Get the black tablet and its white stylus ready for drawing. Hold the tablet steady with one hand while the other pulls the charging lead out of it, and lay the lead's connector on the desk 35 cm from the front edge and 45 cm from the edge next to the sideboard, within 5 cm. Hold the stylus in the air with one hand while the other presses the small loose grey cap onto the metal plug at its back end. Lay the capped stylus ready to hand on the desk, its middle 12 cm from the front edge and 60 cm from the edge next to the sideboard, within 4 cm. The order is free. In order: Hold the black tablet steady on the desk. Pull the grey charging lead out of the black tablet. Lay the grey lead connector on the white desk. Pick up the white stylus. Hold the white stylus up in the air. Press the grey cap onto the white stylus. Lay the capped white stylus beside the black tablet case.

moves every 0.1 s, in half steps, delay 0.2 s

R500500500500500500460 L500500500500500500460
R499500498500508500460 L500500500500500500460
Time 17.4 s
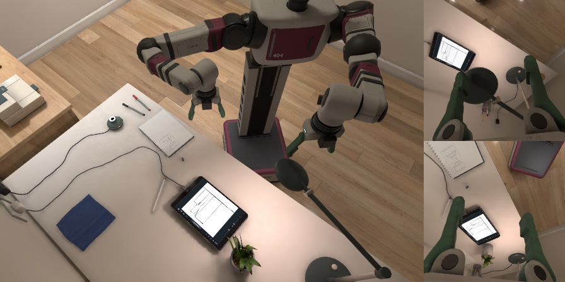C560 R493707394500600500600500509100e446663430 L565673339500600500600500509100e596629389

R497500497502520499460 L500500500500500500460
R495502491503536495500 L500500500500500500460
R490502482502554493460 L501500502500500500460
R487502475502564493460 L501500502500500500460
R484502471502568493460 L500498500500500500460
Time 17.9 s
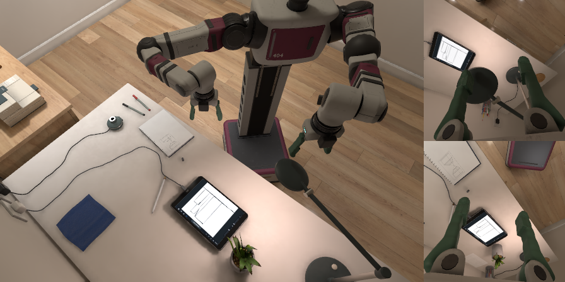C560 R492707393503600501599497488080e446662430 L565673339500600500600500509077e596629389

R482502466501572492468 L500498500500500500460
R478502461499574493500 L500500500500500500460
R476502458499572493500 L500500500500500500463
R473500455499572493500
R468500451498572491500
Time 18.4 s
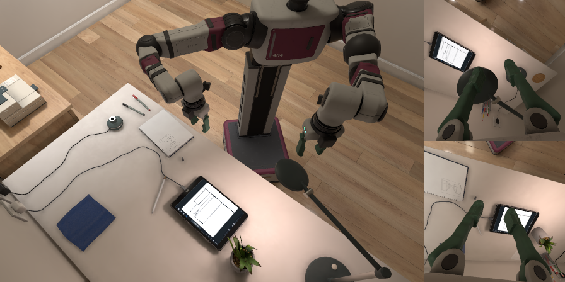C560 R486708383510599498569491429036e446661431 L565672339500600500600500509032e596629389

R465500448496572493500
R464500447496572493500
R461500444497572490500
R460502442495572488500
R459504441495572488500
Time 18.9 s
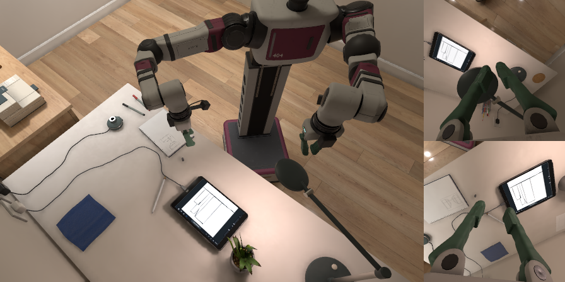C560 R477708369515598488507487401035e446664430 L565672339500600500600500509008e596629389

R460504442497568487500
R464504444497562487500
R475506453498550491500
R483504467499534493500
R492502481499520496500
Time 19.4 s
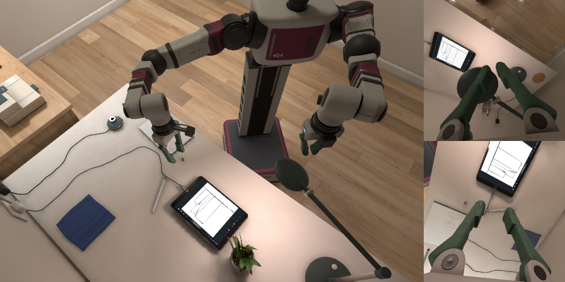C560 R466709354516596477445489417035e449670424 L565672339500600500600500509008e596629389

hold
L501500502
hold
hold
L500494500502496506500e509506495
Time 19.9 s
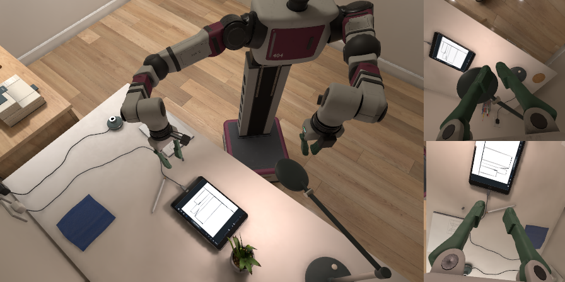C560 R465710350516596475435491425035e450673421 L565673339500600500600500509008e596629389

L500486500503490513500e520512486
L502476496506480523500e529508491
L505464493510470534500
L510454490511464538500
L516450484512460540500
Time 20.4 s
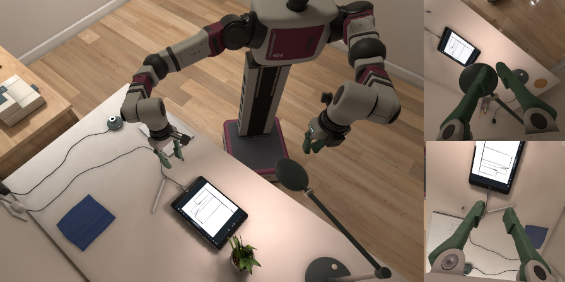C560 R465710350516595475435491425035e450673421 L565668338487599503597512520008e600631387

L525450480512458540500
L532450476513456538500
L545454473512454534500
L558460473510450531500
L569472480508448525500
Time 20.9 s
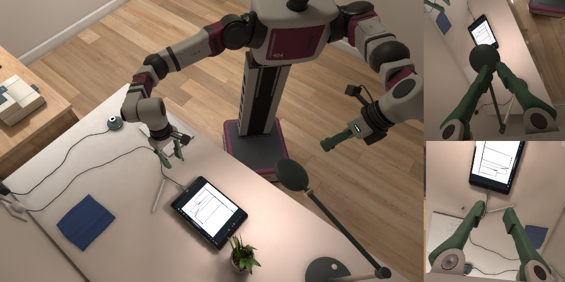C560 R465710350516595475435491424035e450672421 L571655333451587501571539558008e613631384

L578486488505448522500
L578502500500452516500
L568518517495458507500
L554528531493466501500
L540532542490472498500
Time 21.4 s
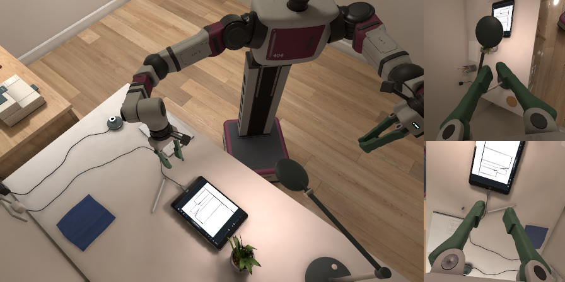C560 R465710350516596475435491424035e450672421 L591650330440576476528548583008e634649382

L527530542490480498500
L517524533493490498500
L507514518497496497500
L502506506
hold
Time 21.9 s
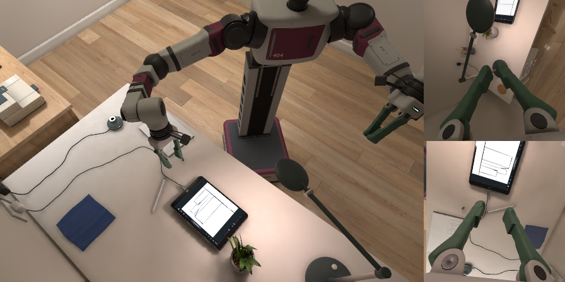C560 R465709351516595475435491424035e450672421 L600658340447574459511555583008e648667387

hold
hold
R500502500 L498502501
R500512500e500512500 L500512500e500512500
R500524500e500526500 L500524500e500526500
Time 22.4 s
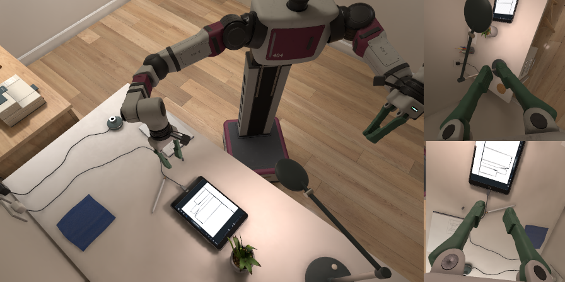C560 R465710350516596475435491424035e450672421 L600658340448575459512554583008e648667387

R500534500e500536500 L500534500e500536500
R502542499e500542500 L500542500e501544502
R500552500e501548502 L500552500e503550503
R500550500e501546502 L500550500e501550502
R500540500e500540500 L500540500e500542500
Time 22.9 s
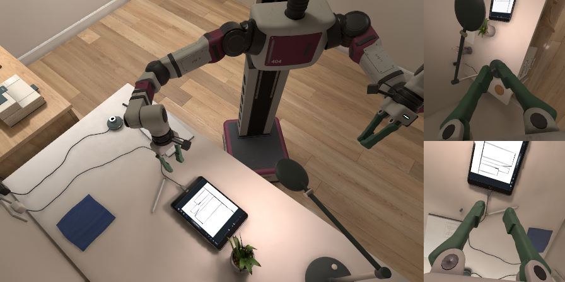C560 R465719350516595475435491424035e450680421 L599667340448575459512554583008e648675387

R500536500e500538500 L500538500e500538500
R500538500e500540500 L501540502e501540502
R500542500e500542500 L501540502e501542502
R501538502e500540500 L500538500e500540500
R501540502e500540500 L500540500e500542500
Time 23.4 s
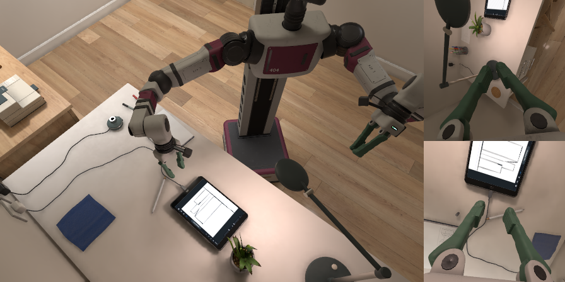C560 R465731350516595475435491424035e450692421 L599679340448575459512554583008e648687388

R500542500e500542500 L500542500e500542500
R500542500e500542500 L500540500e500542500
R500540500e500540500 L500540500e500542500
R500538500e500540500 L500540500e501542502
R500538500e500540500 L500540500e500540500
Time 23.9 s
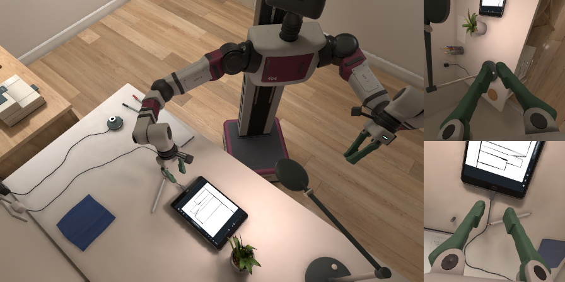C560 R465742350516595475435491424035e450703422 L599691340448575459512554583008e648699388

R500538500e500540500 L500538500e500540500
R500536500e500538500 L501534502e500536500
R500528500e499532498 L501528502e500530497
R501516502e499520498 L500516500e499518498
hold
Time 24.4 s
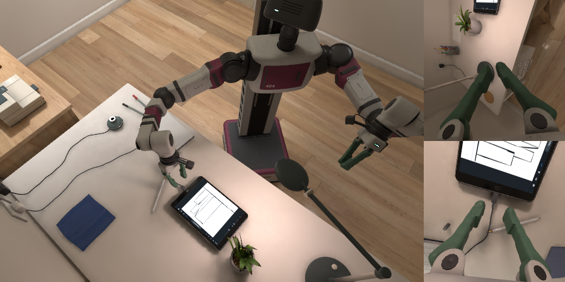C560 R465753350516596475435491424035e450714421 L600701340448575459512554583008e648709387

hold
R500500500
hold
hold
L485512497503496503500
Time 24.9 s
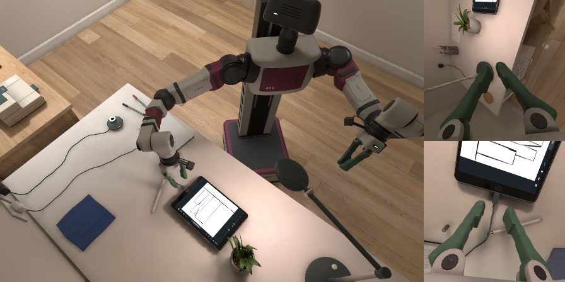C560 R465754350516595475435491424035e450717421 L599702340448575459512554583008e648711387

L467526491505492509500
L446544485509488514500
L428558479514484517500
L416564476517482520500
L412568474515480521500
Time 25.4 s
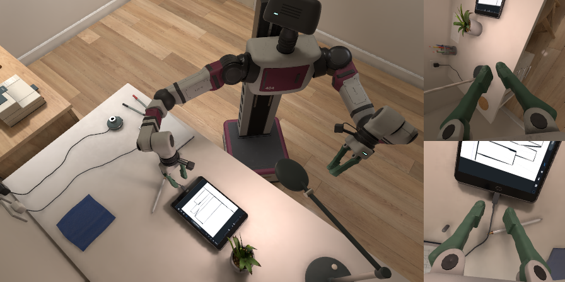C560 R465754350516596475435491424035e450717421 L591709337445573459502550586008e643717387

L412570474515478521500
L410570476516478523500
L410570476516478523500
L412570474516480523500
L412568474515480521500
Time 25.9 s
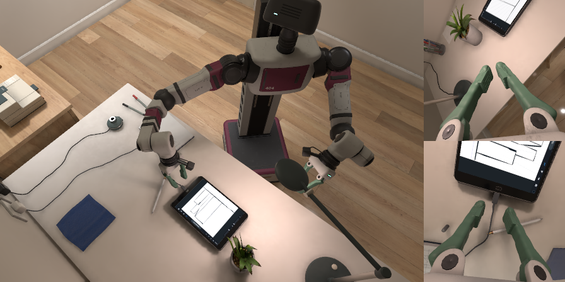C560 R465754350515596475435491425035e450717421 L566728330439567459476534591008e624732389

L412570474515478521500
L412570474515478521500
L414568475515480521500
L428558476511484517500
L444544476506490511500
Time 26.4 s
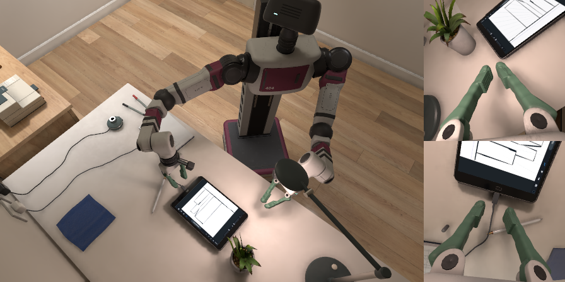C560 R465754350515596475435491424035e450717421 L541747323434561457454512588008e606738394

L458532477502494506500
L469524481501496504500
L479518487
L488512489
L495504494
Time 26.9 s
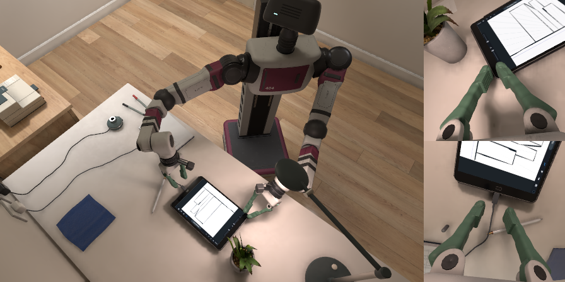C560 R465754350516596475435491424035e450717421 L528758318432559455447504585008e598731393

hold
hold
L502500499
hold
hold
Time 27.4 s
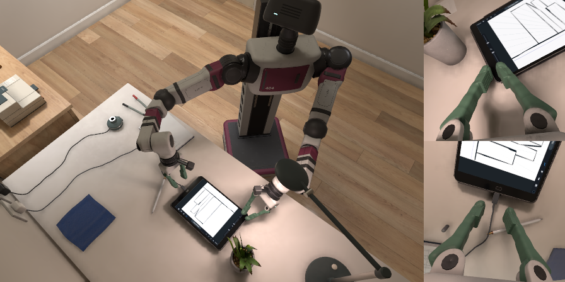C560 R465754350516595475435491424035e450717421 L527759317433558455447504585008e597728392

L500500500
L500506500
L501512502
L501512502
L501512502
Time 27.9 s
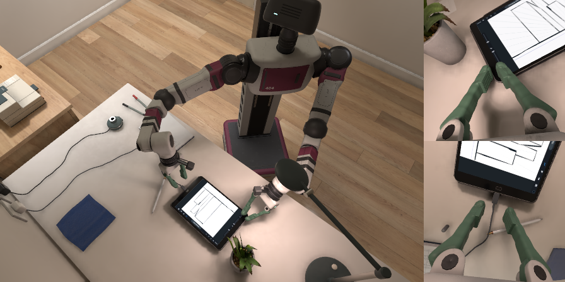C560 R465754350516595475435491424035e450717421 L527760316433558455447504585008e597728392

L500514500502500499500
L500516500
hold
hold
R502518493502502499500 L500516500
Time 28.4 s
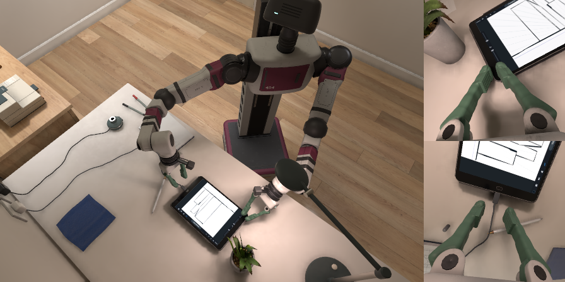C560 R465753351515595474435490424035e450717421 L527761317432558454447504584008e597727391

R504532489502502499490
R506540485500502497500 L500518500
R506540485500502497500
R504536489502502499500 L500516500
R502526490
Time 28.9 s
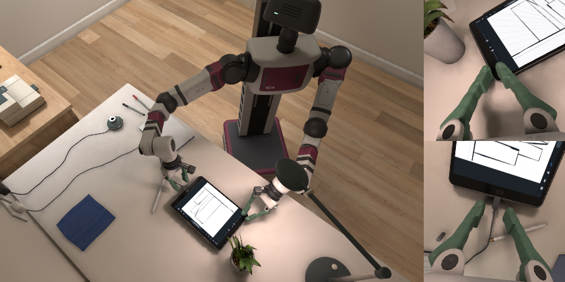C560 R466760349517595475434492425035e452721420 L527761317432558454447504584008e597727391

R501514494
hold
hold
R499502496500500500475
hold
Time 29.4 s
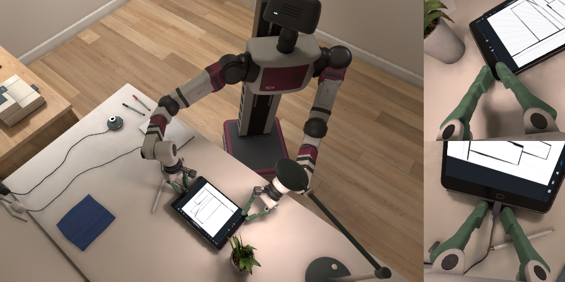C560 R467764348517595475433492426025e453725419 L527761317432558454447504584008e597727391

hold
hold
hold
hold
hold
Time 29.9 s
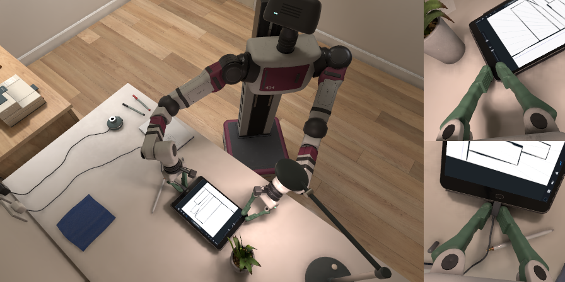C560 R467764348517595475433492426011e453725419 L527761317432558455447504585008e597727391

hold
R499502498
R497502500
R493502504
R489502506
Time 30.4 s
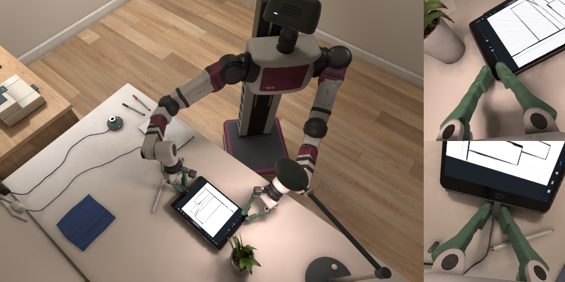C560 R467764348517595475433492426011e453725419 L527761317432558455447504585008e597727391

R485502510
R482502512
R477502516
R477502516
R486502509
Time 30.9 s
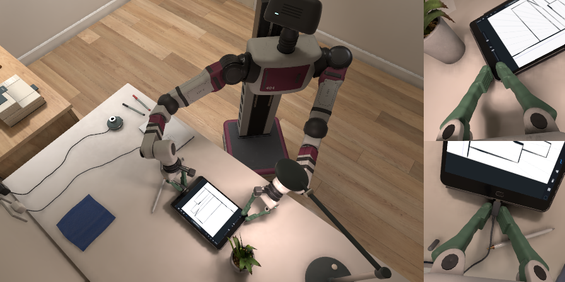C560 R465764349517595475434492426011e452724421 L527761317432558455447503585008e597727392

R493502501
R497502497 L500518500
hold
L498518501
hold
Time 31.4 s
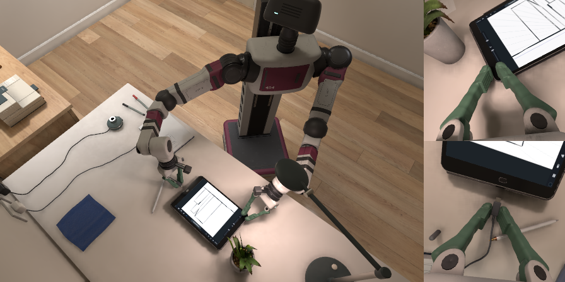C560 R462764352517595475433492426011e451722424 L527761317432558455447504585008e597727391

L500518500
hold
hold
R499504496
R498506494
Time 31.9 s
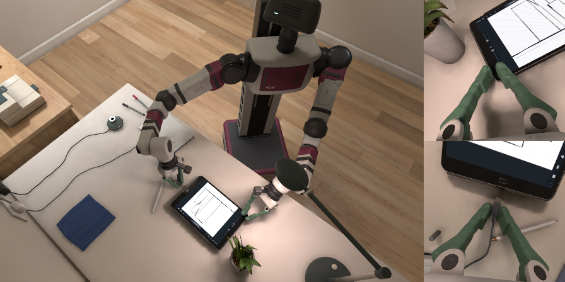C560 R462764352517595475433492426011e451722424 L527761317432558454447504584008e597727391

hold
hold
hold
R493484501 L503498503
R481466505502506499500 L509478508503498497500
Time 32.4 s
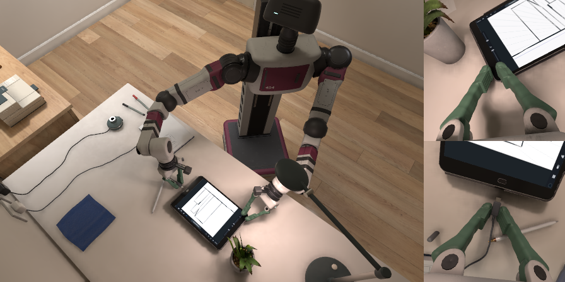C560 R462764351517595475433492426011e451722423 L527761317432558454447504584008e597727391

R458458509502522499500 L524456514513490500500
R432460512500540497500 L539448522524482501521
R415478510502556496500 L548454527537472501500
R407498507502564496500 L553462529547464500500
R403506505502566496500 L554466531552460501500
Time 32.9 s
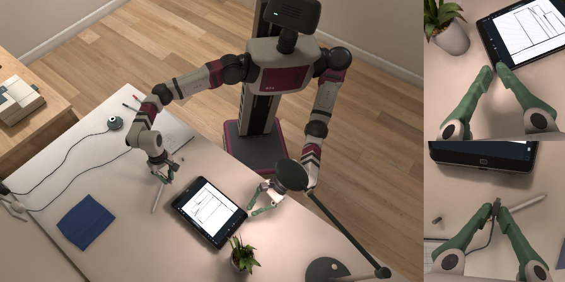C560 R451756353513595472419494442011e448714426 L533752320437564456439493579008e599732393

R403506505503566497500 L555466530554460502500
R410504504502562499500 L555466532552460501500
R420508504502556499500 L555466532552460501500
R443522503502540499500 L551468531548464502500
R466536502500524500500 L546470527543468501500
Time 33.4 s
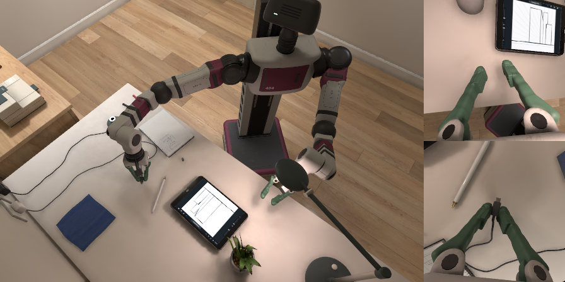C560 R425756354500596471400500498011e448711426 L548742329450581470416463539029e605728389

R484540500 L532478520534476500500
R497536500 L521486513523484499500
R500524500 L511492507
R501516502500502500500 L503496503503498500500
R501512502
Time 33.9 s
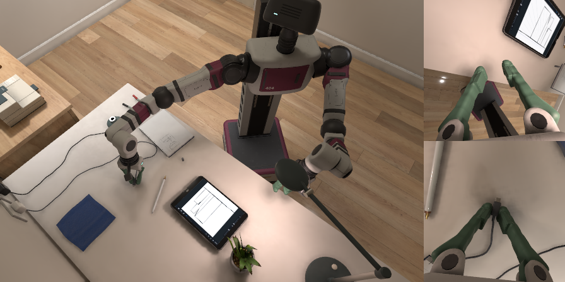C560 R419765355496596471401500513011e449714423 L557736334455588484411455506029e610721385

R500510500
R500512500
hold
L497502497
hold
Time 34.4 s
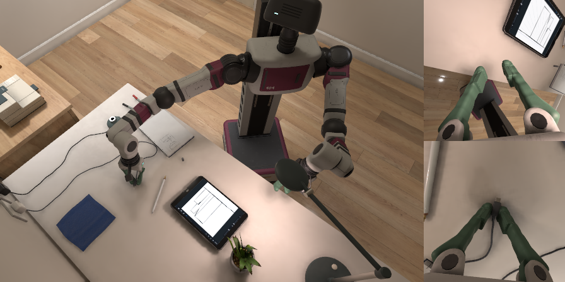C560 R419766355496595471401500514011e449715423 L557736335454588484411455505029e610720385

R500510500502498499513
R500506500
R499500498
hold
R500496497500500500519
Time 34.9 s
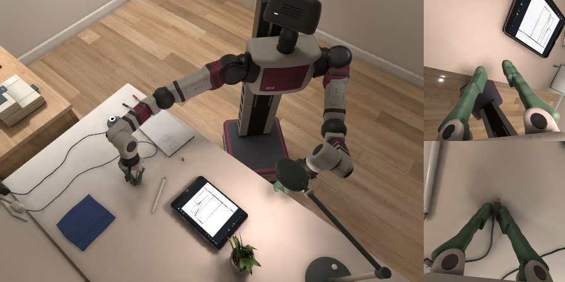C560 R419766355496596471401500514011e450715422 L557736334454588485411455506029e610720385

R502486499
R505470496
R523456487500504500500
R545450476503506500500 L501500502
R569462464503508500500
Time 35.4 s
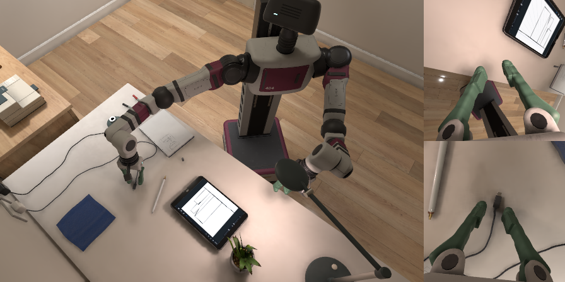C560 R419762354496596471401500514030e449714422 L557736334455588485411455505029e610720385

R582478455502510499500
R582490455502510499500
R569498461502508499500
R542510473
R517518486
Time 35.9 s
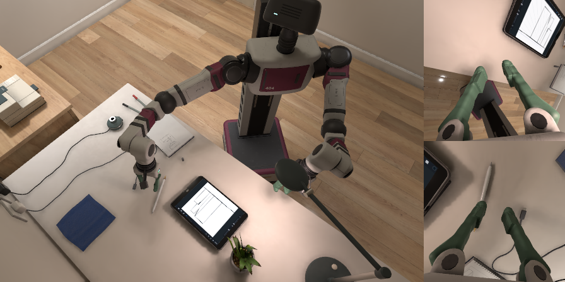C560 R439754343494596474403500522030e452714416 L557736334455588485411455505029e610720385

R503514495
R502506499500500500500
hold
R500500500
hold
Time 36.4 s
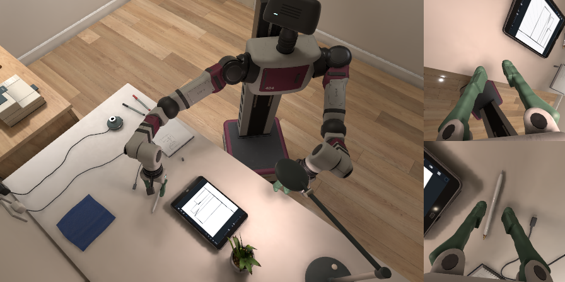C560 R443757340494596474403500524030e455717412 L557736334455588485411455506029e610720385

R500502500
R500518497500502500500
R501536494498504501490
R499538493
R499530493
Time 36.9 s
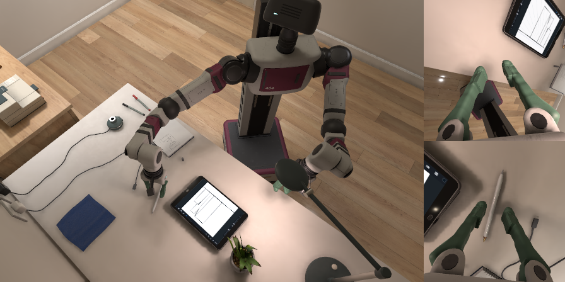C560 R443760340493596474403500525030e455718412 L557736334454588485411455506029e610720385

R499520498
R500512500
R500506500500500500476
R498508501
hold
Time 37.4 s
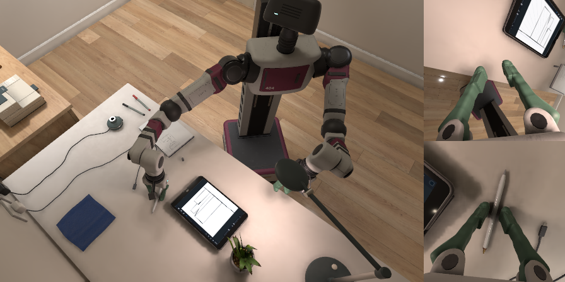C560 R443766339493596473403500525019e456722412 L557736334454588484411455505029e610720385

R496508501
hold
L499500498
hold
hold
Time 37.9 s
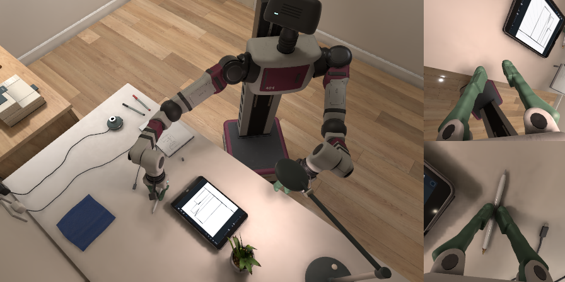C560 R443766338493596473403500525006e456722411 L557736335454588484411455506029e610720385

R498484501
R504460499502500499500
R529438494499500493500
R555432491500498490500
R584446485499496486500 L501500502
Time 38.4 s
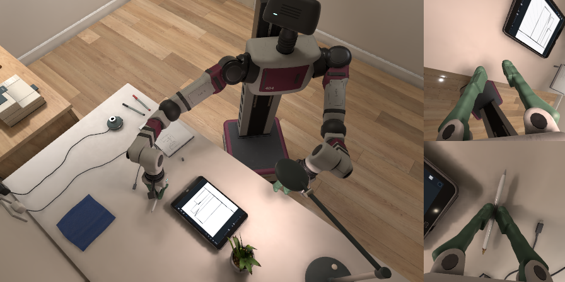C560 R444761338494596474403501525006e456720411 L557736334455588485411455506029e610720385

R603468480499496480500
R612482478499496477500 L500500500
R616484477499494477500
R616484480498494478500 L500500500
R613482480498496478500
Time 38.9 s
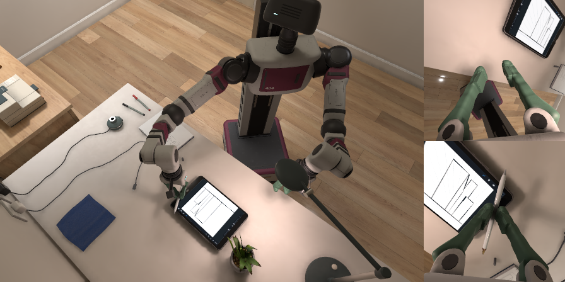C560 R469750334510596472404517522006e460719405 L557736334455588485411455505029e610720385

R613482480499496477500
R613482480499496477500
R613484480498494478500
R613482480498494478500
R613482480499496477500
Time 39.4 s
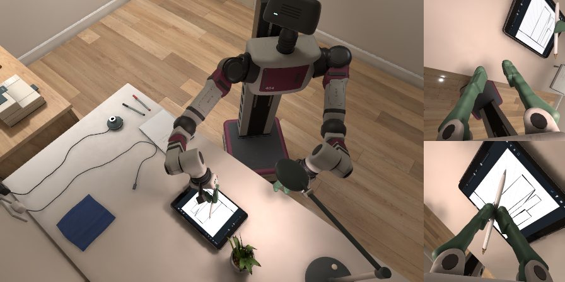C560 R501745328530591472408536518006e471724394 L557736334455588485411455505029e610720385

R613482480499496477500
R611482481498496478500
R611482481496496480500 L501498502500500503500
R603484483498496481500 L502486506499496511500
R591486485499496483500 L502476509497490521500
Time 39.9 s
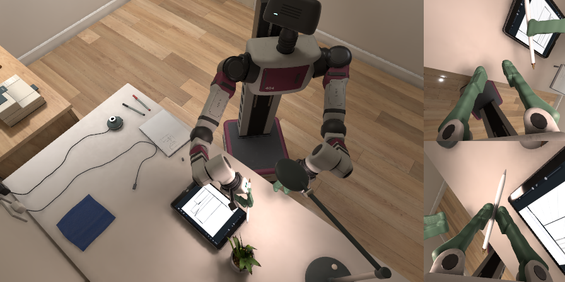C560 R532741322549583473417554514006e487728385 L557736334454588485411455506029e610720385

R566488489499496486500 L495480507494488528500
R541492493498498491500 L485490504494490528500
R517496496499500496500 L477506501497494518500
R504498499 L475520495498496507500
L485516494
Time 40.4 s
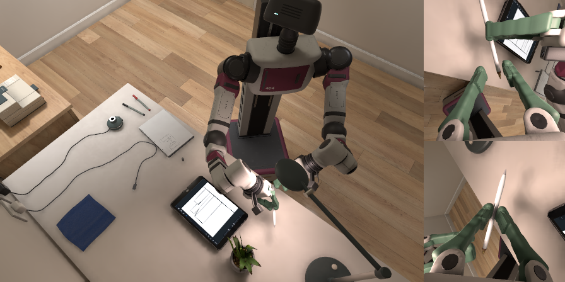C560 R551738319560576474423564510006e500728380 L555732336439576477422437501029e613728387

hold
L501500502
hold
hold
hold
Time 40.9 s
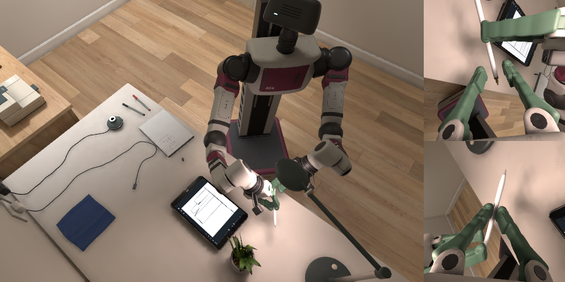C560 R551737319560576474424564511006e500728380 L553735335438575476423436500029e612730389

hold
R500498503
hold
R501498502
hold
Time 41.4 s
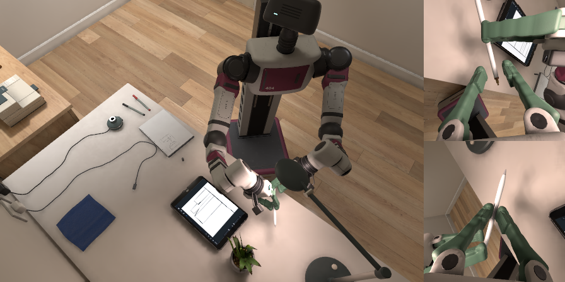C560 R551737319560576474424564511006e500728380 L553735335438575476423436500029e612730389

hold
L495506497500500500496
L491510495500500500490
L491510495
L493508495
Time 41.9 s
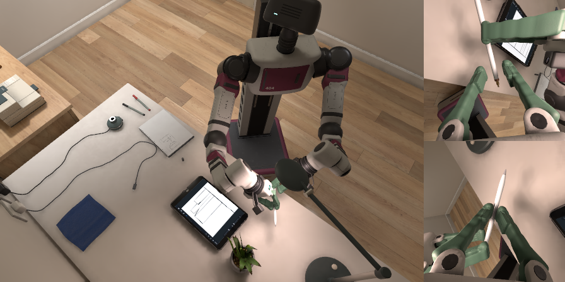C560 R551737319560576474424564511006e500728380 L552736335438575476423436500029e611730389

L497504497
hold
hold
L500500500500500500480
hold
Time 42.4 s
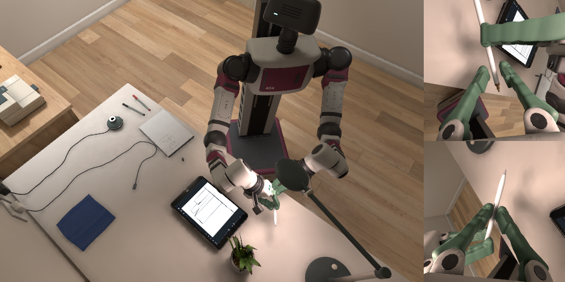C560 R551737319560576474424564511006e500728380 L551737334438575476423436500019e610730389

hold
hold
hold
hold
hold
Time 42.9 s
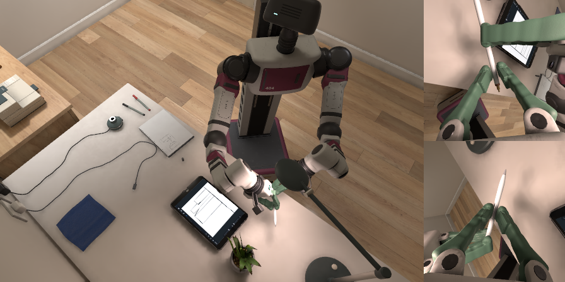C560 R551737319560576474424564511006e500728380 L551737334438575476423436500008e610730389

hold
hold
hold
hold
hold
